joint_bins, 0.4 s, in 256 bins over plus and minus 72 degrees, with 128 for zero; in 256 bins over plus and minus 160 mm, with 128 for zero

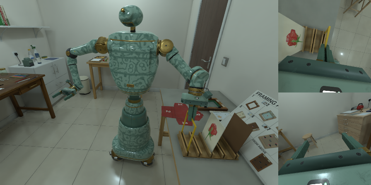R joints -26 79 -49 94 66 93 139, 283 -541 70, 99 -14 -7, -14 -99 -1, 110. L joints 31 45 -9 104 90 -123 66, 505 393 182, 34 -2 -94, 12 -99 6, 4. Torso joints 368. Base. Camera 1053 225 573, -88 -15 -45, -18 98 2

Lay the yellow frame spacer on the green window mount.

128 128 128 128 128 128 128 255 128 137 128 138 141 123 139 0 128 128 128 128
